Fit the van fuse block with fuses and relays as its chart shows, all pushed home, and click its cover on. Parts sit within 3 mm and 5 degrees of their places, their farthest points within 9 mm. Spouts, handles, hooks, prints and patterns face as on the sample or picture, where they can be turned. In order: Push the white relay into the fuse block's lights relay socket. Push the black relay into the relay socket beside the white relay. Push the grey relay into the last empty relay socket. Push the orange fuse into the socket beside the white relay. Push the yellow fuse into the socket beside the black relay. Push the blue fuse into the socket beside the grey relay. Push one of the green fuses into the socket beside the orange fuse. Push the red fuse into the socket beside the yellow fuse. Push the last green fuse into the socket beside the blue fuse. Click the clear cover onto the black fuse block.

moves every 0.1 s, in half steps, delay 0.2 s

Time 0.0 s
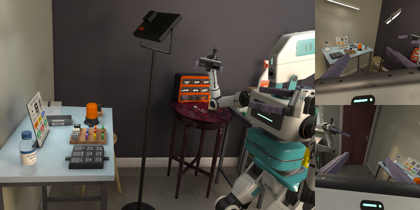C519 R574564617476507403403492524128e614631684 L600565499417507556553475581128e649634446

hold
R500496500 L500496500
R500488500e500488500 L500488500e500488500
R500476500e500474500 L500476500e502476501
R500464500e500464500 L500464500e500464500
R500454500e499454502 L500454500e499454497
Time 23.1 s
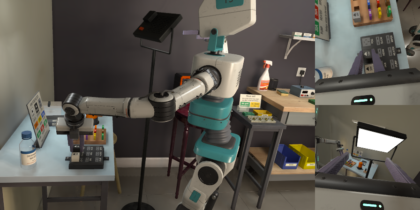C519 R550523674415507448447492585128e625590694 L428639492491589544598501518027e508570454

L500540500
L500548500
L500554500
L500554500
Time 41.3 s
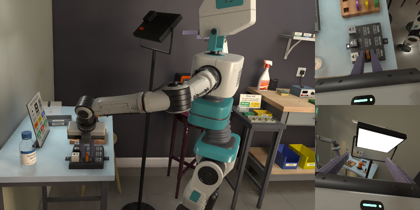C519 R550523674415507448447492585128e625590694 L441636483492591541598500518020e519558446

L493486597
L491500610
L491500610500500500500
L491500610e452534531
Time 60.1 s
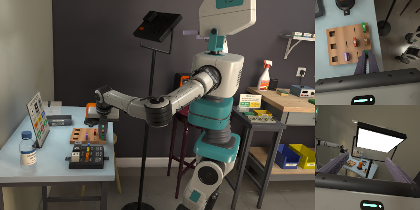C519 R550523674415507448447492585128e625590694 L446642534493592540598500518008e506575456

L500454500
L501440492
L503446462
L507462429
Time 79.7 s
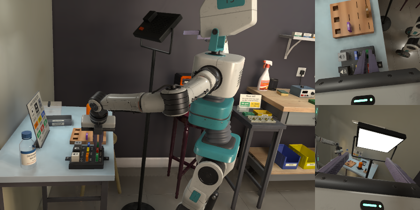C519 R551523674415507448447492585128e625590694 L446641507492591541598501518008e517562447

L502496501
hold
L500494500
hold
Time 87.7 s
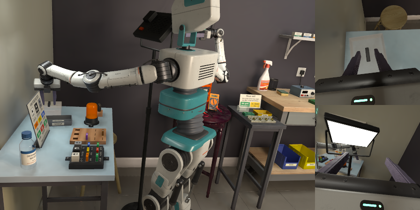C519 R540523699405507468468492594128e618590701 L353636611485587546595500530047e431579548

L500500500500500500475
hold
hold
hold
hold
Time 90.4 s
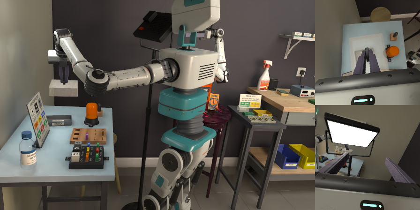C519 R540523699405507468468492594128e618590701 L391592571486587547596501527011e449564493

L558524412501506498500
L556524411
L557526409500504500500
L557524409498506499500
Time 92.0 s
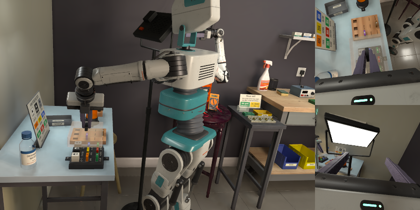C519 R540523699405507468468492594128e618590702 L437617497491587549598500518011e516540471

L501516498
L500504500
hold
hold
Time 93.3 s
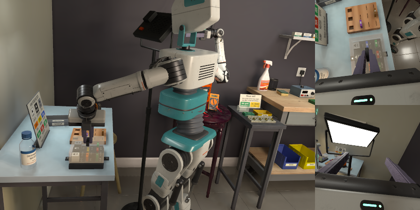C519 R540523699405507468468492594128e618590702 L439629495491587548598500518011e514544469

L500518500
L500518500
L500526500
L500532500
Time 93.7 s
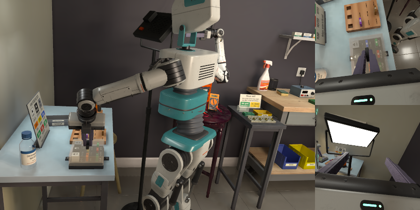C519 R540523699405507468468492594128e618590701 L439632495491587548598500518011e513544469

L500540500
hold
L500538500
L500520500
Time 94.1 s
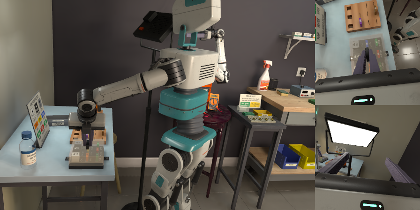C519 R541523700405507468468492594128e618590701 L439632495490587548598501518011e513545469

L500502500
L500498500
hold
hold
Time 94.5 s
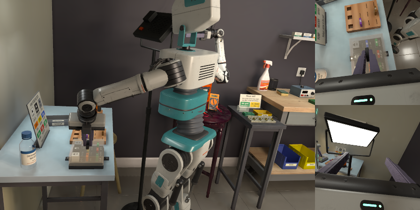C519 R540523699405507468468492594128e618590702 L439632495491587549598501518011e514545469

hold
L500498500498500499517
hold
hold
hold
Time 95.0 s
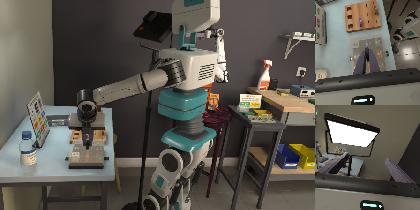C519 R540523699405507468468492594128e618589702 L439632495491587549598501518011e514545469

hold
hold
L500500500
L500492500
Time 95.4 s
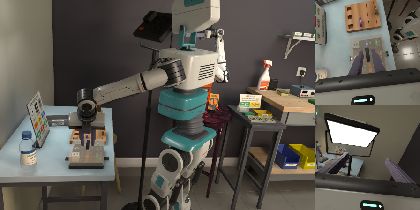C519 R540523699405507468468492594128e618590702 L439632495491587548598500518028e514544469

L500480500500500500540e506500501
L498462499500500500540
L493446495500500500540
L484434487500500500540
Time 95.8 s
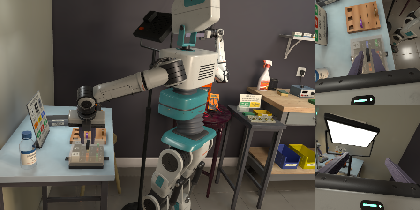C519 R540523699405507468468492594128e618589701 L438627495491587548598501518028e515543470

L476428479501500498540
L473436477501500498540
L474448480500500500540
L480464485500500500538
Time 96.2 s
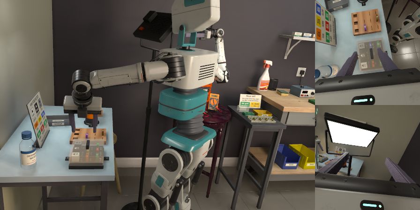C519 R540523699405507468468492594128e618590701 L434612491491587548598500518090e512539470

L489478491
L493490497
hold
L500500500
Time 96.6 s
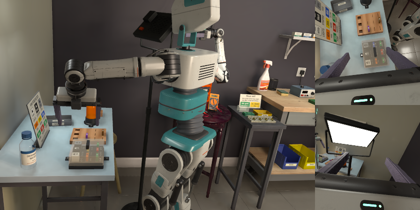C519 R540523699405507468468492594128e618590701 L431607488492587548598500518128e510538470

hold
hold
hold
hold
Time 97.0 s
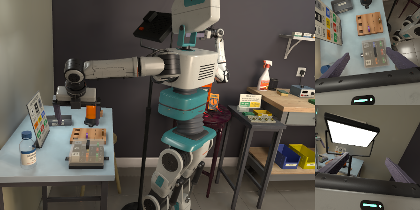C519 R540523699405507468468492594128e618590701 L431607488492587548598500518128e510538470

hold
hold
hold
hold
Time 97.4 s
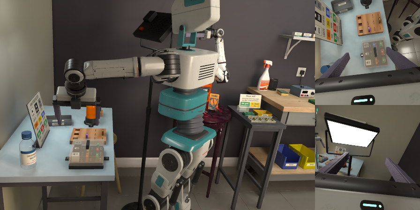C519 R540523699405507468468492594128e618590701 L431607488491587548598500518128e510538470

done
